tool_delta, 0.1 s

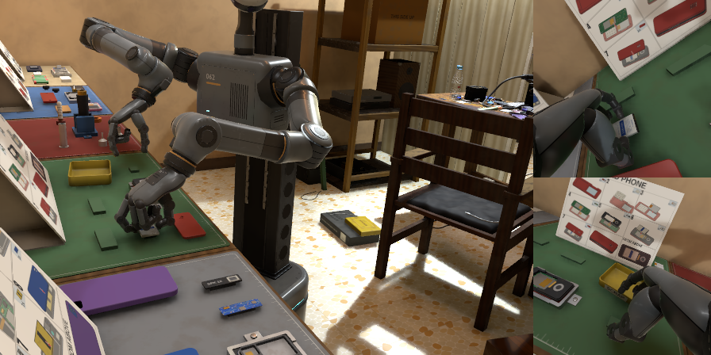R -340 387 1221, 18 94 -28, -89 4 -46, 38, tips 17 9 123, 27 83 125, 6 44 75, -13 40 67. L -211 442 863, -1 100 -1, 80 1 61, 18, tips 17 -22 108, 26 -69 109, 6 -43 65, -13 -42 59. Base. Camera 450, 2 34 94, 100 -6 0

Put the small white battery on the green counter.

R500500500t500499500i500500500m500500500r500500500 L500500500500500500505t500502500i500497500m500500501r500500500 B500500500
